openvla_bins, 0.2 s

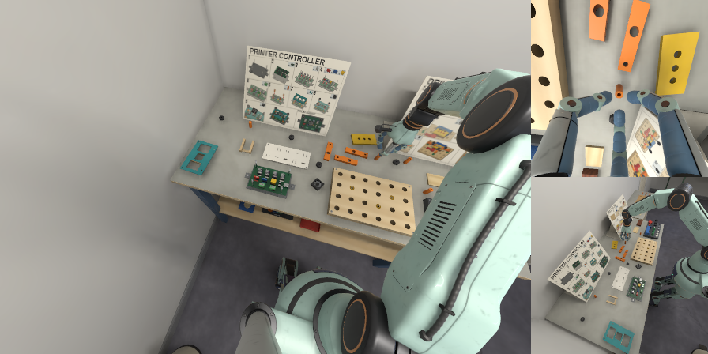R 491 -110 731, -1 45 89, 60 -71 36, 26, tips 0 -21 147, 18 10 147, -18 10 146. Base. Camera 669, 0 -45 -89

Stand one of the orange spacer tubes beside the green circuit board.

128 129 129 128 128 128 46 128 128 128 128 128 128 128 128 128 128 128 128
